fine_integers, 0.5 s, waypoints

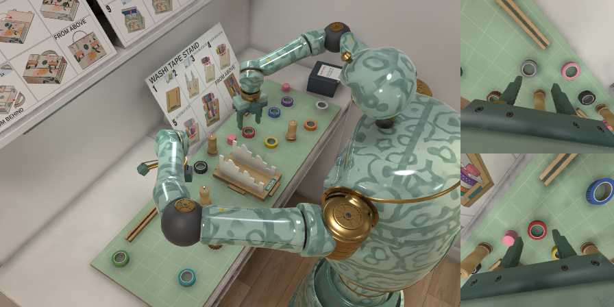R 542 -187 68, 0 0 -100, -51 -86 0, 60. L 548 210 90, 0 -1 -100, 50 -87 0, 60. Base. Camera 36 753 1048, 36 -58 -73, -85 -53 0
54223,-18663,6754,30291,-8311,-13,5959,54760,20981,8961,30295,8107,-40,5978,0,0,0

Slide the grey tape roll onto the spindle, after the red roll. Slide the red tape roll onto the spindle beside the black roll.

54260,-18660,6711,30291,-8313,-15,5959,54278,23630,6961,30346,8113,-87,5978,26,58,-2
